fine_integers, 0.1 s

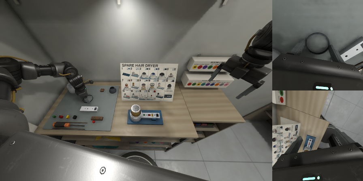R 485 -310 341, 0 0 -100, -73 -69 0, 110. L 479 505 24, 0 0 -100, -77 -64 0, 80. Base. Camera 126 17 643, 64 14 -76, 21 -98 0
48480,-31041,34110,28847,-12413,83,11000,47857,50513,2351,-28473,13272,-31,8007,0,0,0

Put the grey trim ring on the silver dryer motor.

48509,-31030,34094,28845,-12412,78,11000,47848,50458,2658,-28476,13267,-29,7603,1,0,0
